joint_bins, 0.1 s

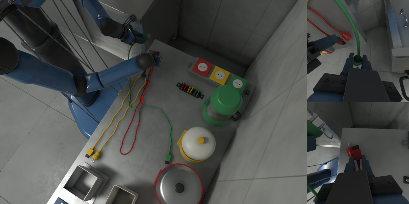R joints -49 16 85 26 -79 -55, 352 251 55, -10 55 -83, 97 24 4, 24. L joints -28 -45 145 -40 -92 -104, 249 287 122, 40 51 -76, -79 61 0, 27. Torso joints 711. Base. Camera 701 -285 1174, -20 27 -94, 86 51 -4

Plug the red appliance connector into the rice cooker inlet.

128 128 131 128 125 129 28 128 128 128 128 128 128 27 128 128 128 128
